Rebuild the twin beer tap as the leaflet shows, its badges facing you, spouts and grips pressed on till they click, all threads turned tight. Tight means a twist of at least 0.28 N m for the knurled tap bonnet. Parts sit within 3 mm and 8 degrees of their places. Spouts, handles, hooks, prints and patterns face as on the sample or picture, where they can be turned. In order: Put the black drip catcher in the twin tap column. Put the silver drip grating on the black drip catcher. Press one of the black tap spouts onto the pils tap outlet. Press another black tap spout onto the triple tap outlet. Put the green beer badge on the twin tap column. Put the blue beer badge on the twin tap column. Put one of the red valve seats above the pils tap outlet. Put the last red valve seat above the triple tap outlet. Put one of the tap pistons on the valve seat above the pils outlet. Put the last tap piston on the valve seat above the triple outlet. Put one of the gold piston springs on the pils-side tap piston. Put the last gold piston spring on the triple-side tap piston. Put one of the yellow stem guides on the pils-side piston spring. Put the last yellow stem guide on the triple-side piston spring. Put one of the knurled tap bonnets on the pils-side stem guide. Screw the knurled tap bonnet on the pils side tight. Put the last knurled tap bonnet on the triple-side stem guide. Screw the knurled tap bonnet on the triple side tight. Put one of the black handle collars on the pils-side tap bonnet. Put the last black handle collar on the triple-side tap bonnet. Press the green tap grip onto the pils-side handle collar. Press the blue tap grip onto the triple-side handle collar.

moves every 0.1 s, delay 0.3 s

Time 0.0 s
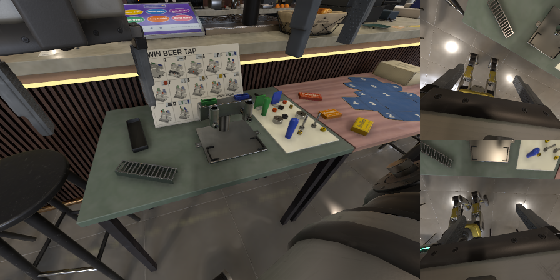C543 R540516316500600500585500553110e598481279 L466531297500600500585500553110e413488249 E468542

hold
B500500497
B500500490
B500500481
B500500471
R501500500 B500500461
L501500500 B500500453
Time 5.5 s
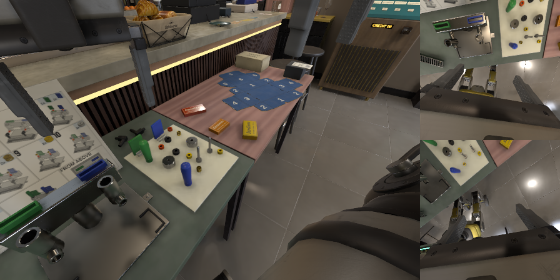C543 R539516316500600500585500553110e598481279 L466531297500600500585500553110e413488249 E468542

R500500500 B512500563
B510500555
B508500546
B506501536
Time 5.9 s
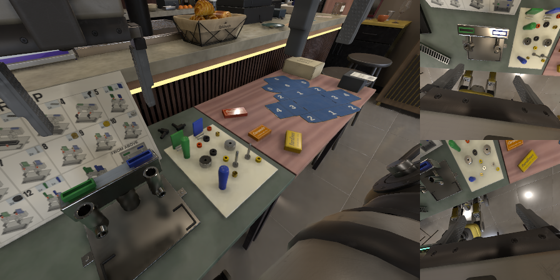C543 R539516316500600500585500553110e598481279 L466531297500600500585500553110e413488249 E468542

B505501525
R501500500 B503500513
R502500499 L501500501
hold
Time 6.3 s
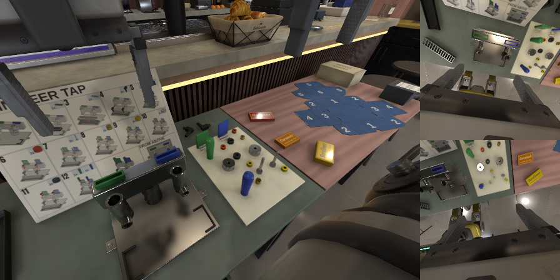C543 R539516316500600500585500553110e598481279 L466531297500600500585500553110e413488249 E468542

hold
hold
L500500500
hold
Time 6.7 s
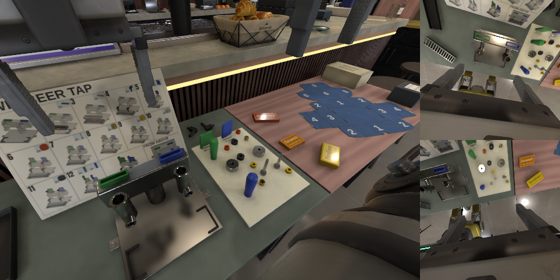C543 R540516316500600500585500553110e598481279 L466531297500600500585500553110e413488249 E468542

hold
E509504
E533516
E563531
E587543
E590544
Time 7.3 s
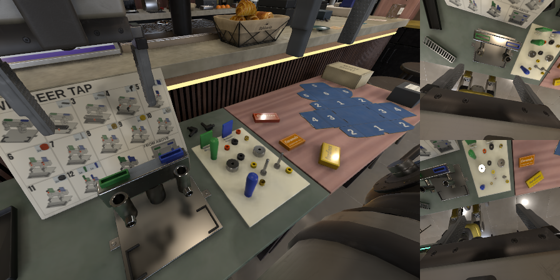C543 R541516315500600500586500551110e599481277 L467531298500600500586500551110e414488251 E469543

E571535
hold
hold
hold
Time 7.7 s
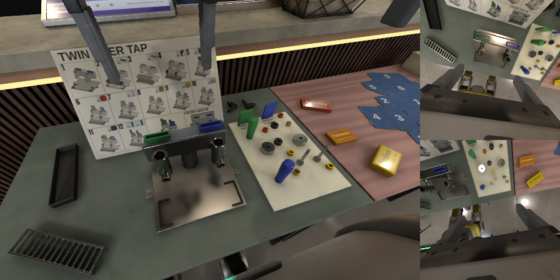C552 R567513299500600500598500520110e609478244 L492528307500600500598500520110e425485281 E488552

hold
hold
hold
hold
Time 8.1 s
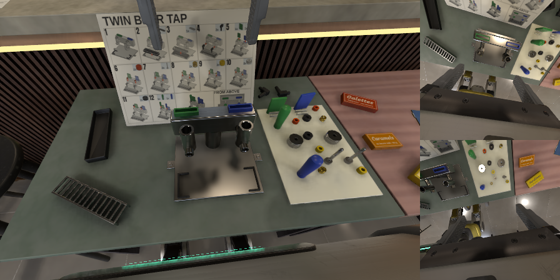C555 R574512293500600500599500510110e610477234 L499527308500600500599500510110e431484289 E494555

hold
R502500501500501501500
R504501502501503502500
R507501503501506504500
R510502504502508506500
R513503505502509507500
R515504507502511508500e510514495
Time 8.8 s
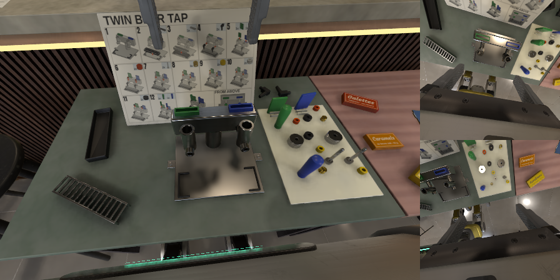C555 R575512293497600501600503506110e611479233 L499527308500600500599500510110e431484289 E494555

R517505508501513510500e511516494
R519508509501515512500
R520511511501516513500
R521514513500517513500
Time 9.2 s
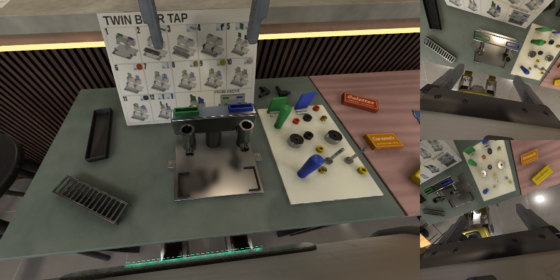C555 R582514296485599505598516490110e616485231 L499527308500600500599500510110e431484289 E494555

R520517514498517514500e515529503
R518521516497517515500e515533506
R515525519496516515500e514535509
R512528521494516515500e512534513
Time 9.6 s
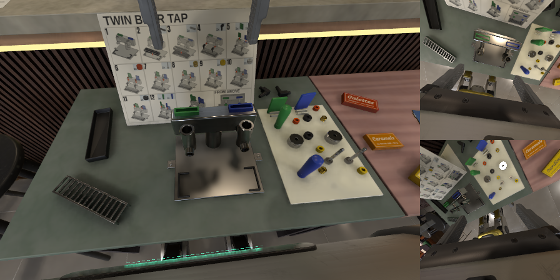C555 R590519301467594511588535466110e623497231 L499527308500600500599500510110e431484289 E494555

R508530523492515515500e510533517
R503533525491514513500e508533521
R497535527489512512500e505529524
R491535528488511510500e503526528
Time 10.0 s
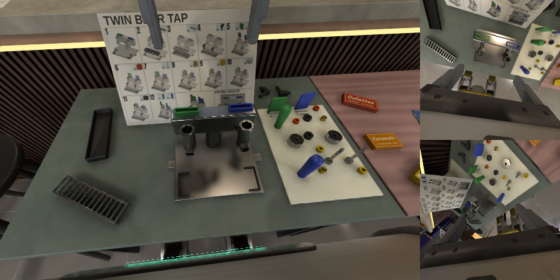C555 R596531310449585513567549444110e628512236 L499527308500600500599500510110e431484289 E494555

R487535529487510508500e501524531
R482533529488508505500
R478533529487507503500e495516535 Le500500500
R476531528487507500500e493512536
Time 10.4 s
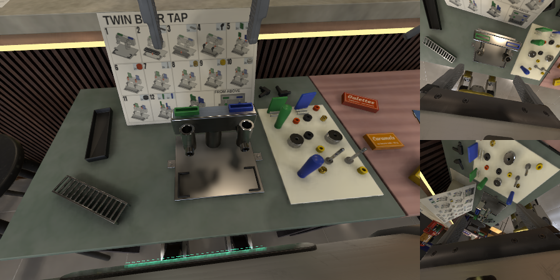C555 R592546322438578508548547426110e629523248 L499527308500600500599500510110e431484288 E494555

R474527529488507497500e490505538 Le500500500
R474526526488506495500e488501537
R478521523490505493500e487496533 Le500498500
R480520521491505491500e486493531 Le500499499
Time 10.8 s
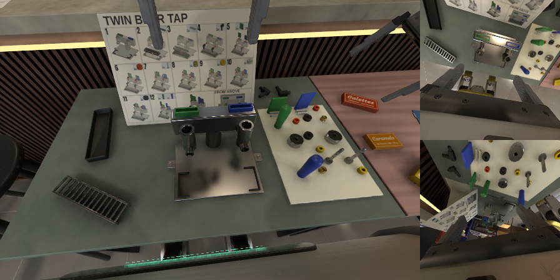C555 R582559334437578500540532414110e626529264 L499527308500600500599500510110e431484289 E494555

R484516520493505489500e485490529 Le500500498
R487512519494506488500e484486526
R491509518496506488500e485484522
R495507517497506487500e485483519 L500500500
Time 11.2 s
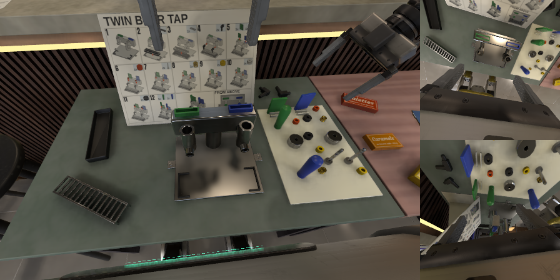C555 R574567343447585493536515408110e620526277 L499527308500600500599500510110e431484288 E494555

R499504516498506487500e485484518
R501501515499505488500e486484514
R502500513500505489500e488484510
R504499511501505490500e490486508
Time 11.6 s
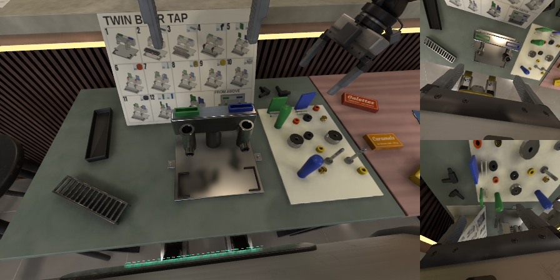C555 R572570351464593492529503404110e613519286 L499527308500600500599500510110e431483288 E494555

R505497510501504491500e491488506
R505497508501504493500e492490506
R503497506501503494500e494491503
R502498504501502496500
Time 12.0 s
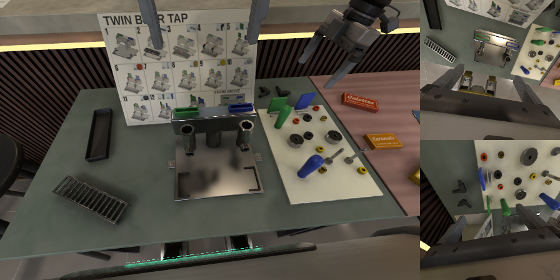C555 R573570356477597495523500403110e609513291 L499527308500600500599500510110e431484288 E494555

R502499502
R501500501
hold
hold
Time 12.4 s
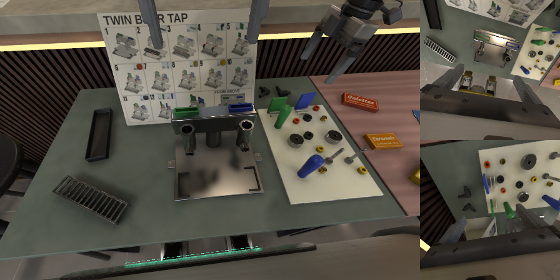C555 R574569358483598496519500402110e607510292 L499527308500600500599500510110e431483288 E494555

R500505504 L495504501
R500512509 L490509503
R500524518 L480517506500499500500
R500534526500500500460 L472523508500498500500
R500541531500500500460 L464529509500498500500
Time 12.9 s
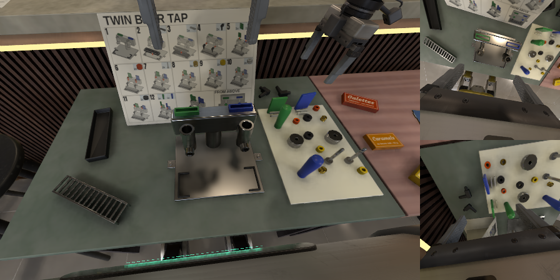C555 R574570359483598496519500402110e605511293 L498528308500600500599500510110e429485288 E494555

R500543533501500500460 L461531510500498500500
R500540529501500500471 L463530509500498500500
R501535525 L466528509500498500500
R501528518 L466528509500498500500
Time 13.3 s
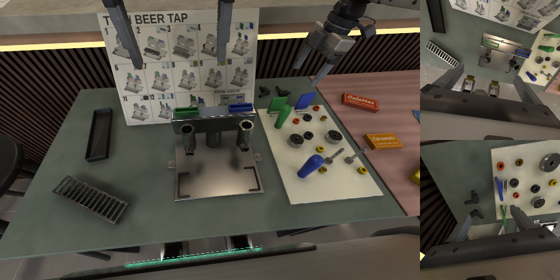C555 R574585370483598496520499402061e594521304 L485539312500600500599500513110e415492288 E494555

R500522509 L462530510500498500500
R500513504 L460532510500498500470e472518487
L460533510500498501500
R500501500 L460533510500498501500
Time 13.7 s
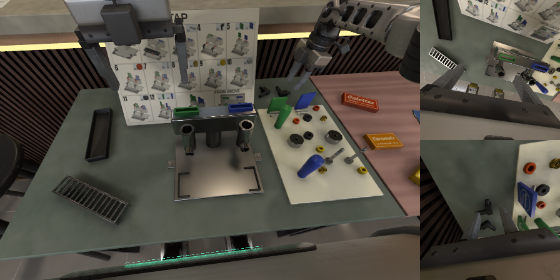C555 R575599379482598496520500402042e580532310 L470551316501600500599499516110e403500285 E494555

L459533510500498500500
L459533510500498500500
L460533510500498500500
L460533511500498500500
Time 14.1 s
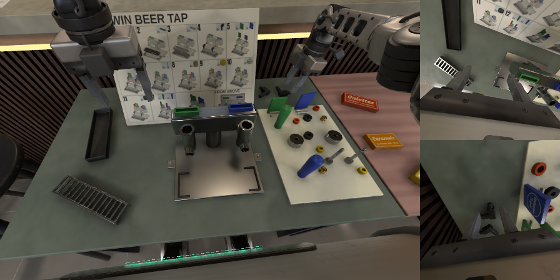C555 R575601380483598497520500402042e580533311 L453565320500600500598500518080e392509279 E494555

L460533511500498501500
L460533511501498501500e490512489
L460533510501497500500
L462532509
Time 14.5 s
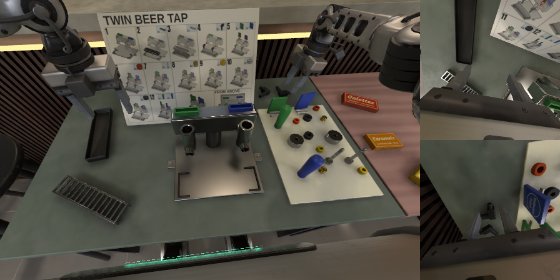C555 R575601380483598497520500402042e580533311 L435580325501600499598500521080e385517273 E494555

L466531508500498500500
L476526506
L488519504
L496511502
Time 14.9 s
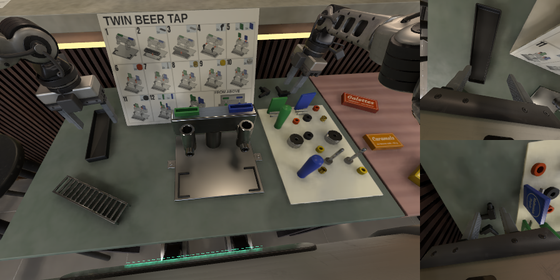C555 R575601380483598497520500402042e580533311 L419594329501600500597499524080e382523269 E494555

hold
hold
L501500500
hold
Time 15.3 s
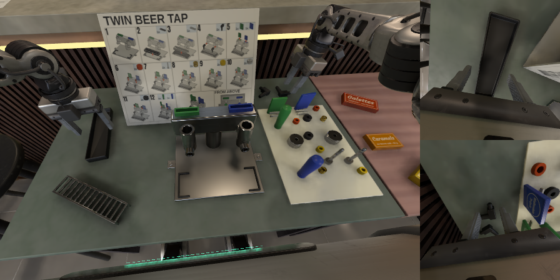C555 R575601380483598497520500402042e580533311 L414601330500600500597500525080e382525269 E494555

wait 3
L500503500
L501506501
L501511501
L500513501
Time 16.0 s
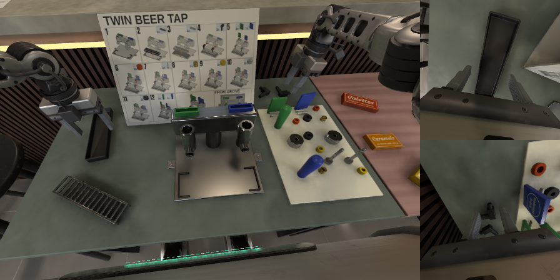C555 R575601380483598497520500402042e580533311 L414602330500600500597500525080e382525269 E494555

L499512500
L500508500
hold
L500502500
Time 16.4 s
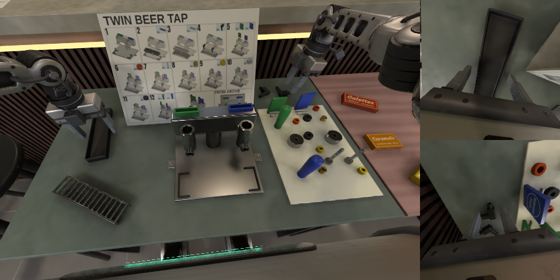C555 R575601380483598497520500402042e580533311 L414606331500600500597500525080e382527270 E494555

L500501500500501500473
L500500500
hold
hold
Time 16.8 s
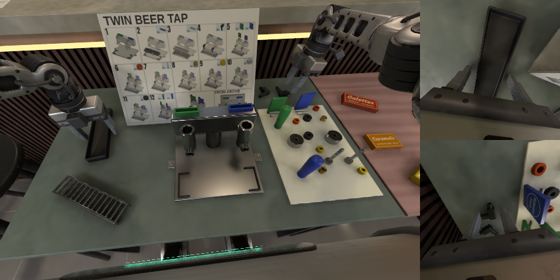C555 R575601380483598497520500402042e580533311 L414608331500600500597500525062e383528271 E494555

L500498500
L501493500
L503487498500498500500
L511482489501494500500
L521480479501490500500
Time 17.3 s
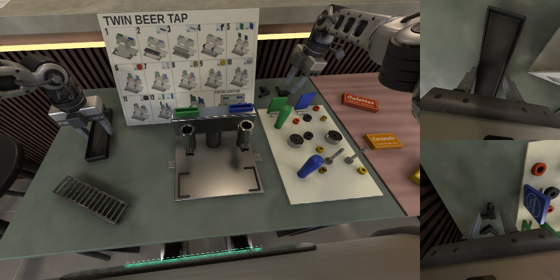C555 R575601380483598497520500402042e580533311 L414607330500600500597500524055e382527270 E494555

R500500500 L531485470501485500500e495490491
L537493465501482500500
L540497462500481499500
L540497461500481499500
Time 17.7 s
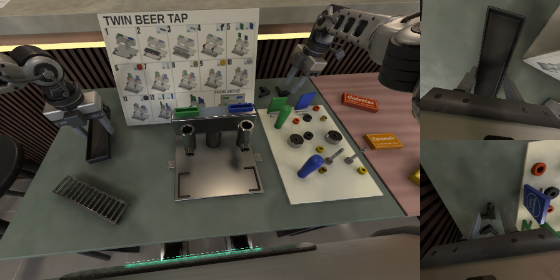C555 R575601380483598497519500402042e579533311 L423599323500600501593499538055e380524267 E494555

L541497463501481499500
L541497465501481499500
L542497467500480499500e514499521
L543497470500480498500e520497527
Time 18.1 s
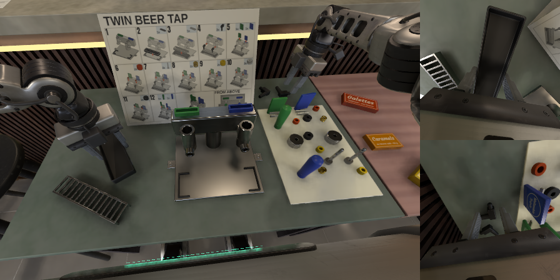C555 R575601380483598497520500402042e579533311 L440598306500600503579498561055e381524268 E494555

L544497473501480498500
L545497475501481498500
L547497477501481499500
L548497480500480499500
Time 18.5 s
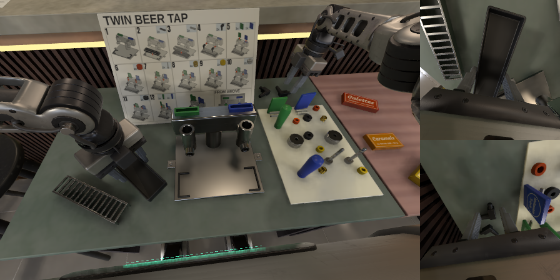C555 R575601380483598497519500402042e579533311 L458597293501600504558496581055e389523279 E494555

L549497483500480498500
L549497486501480498500e554504530
L550496487501481498500
L550496489501481498500
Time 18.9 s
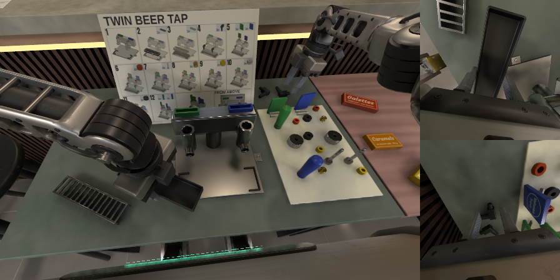C555 R575601380483598497520500402042e579534311 L478596284501600506533494594055e408527294 E494555

L549499494501481498500
L546503504501482498500
L533507520500486498500
L519510532500491498500
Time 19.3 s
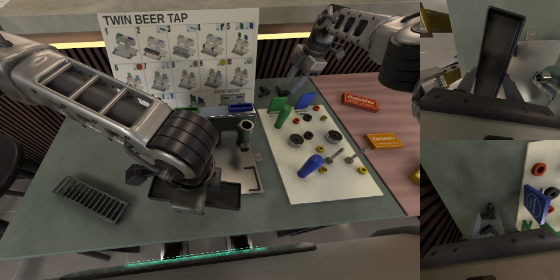C555 R575601380483598497520500402042e579533311 L499594280501600508506492600055e433529303 E494555

L507510530
L501507520
L499503510
hold
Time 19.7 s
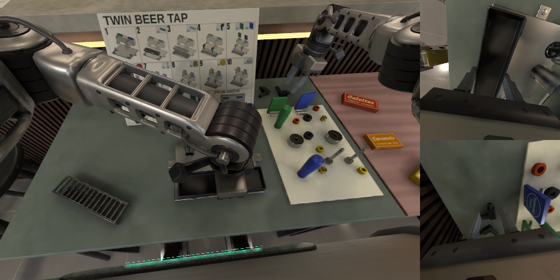C555 R575601380483598497520500402042e579533311 L509598290502600508491492599055e439532304 E494555

hold
hold
hold
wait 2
L499503499500500501500
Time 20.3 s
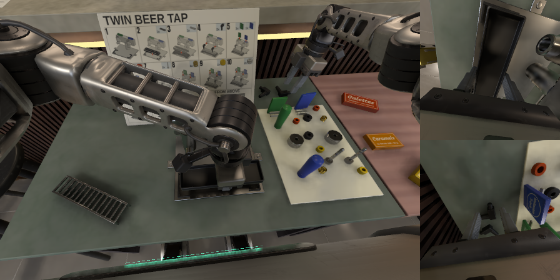C555 R575601380483598497520500402042e579533311 L509599293502600508491492599055e438532303 E494555

L498506499
L498507499500499501500
L498507499
L499506499
L499505500
L499504499
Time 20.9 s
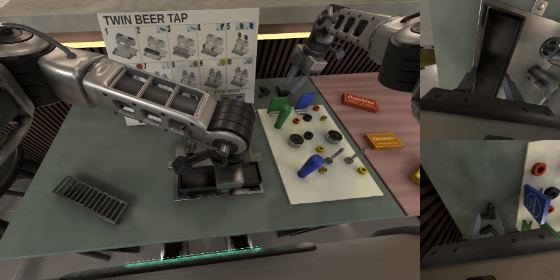C555 R575601380483598497520500402042e579533311 L508601292501600508491492599055e439533303 E494555

L498502497
L497501496
L497501497499500501500
L498502498497500501500
